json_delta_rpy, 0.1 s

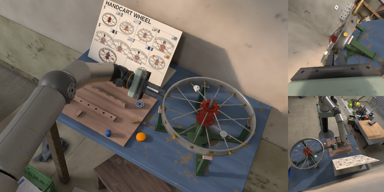R 723 -110 128, 3 -100 0, -60 -2 -80, 12. Camera 37 -334 916, 61 26 -75, 48 -87 9

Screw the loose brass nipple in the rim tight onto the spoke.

{"arm": {"rotation": {"roll": 0.3, "pitch": -8.0, "yaw": 0.0}, "grip": 0.09}}
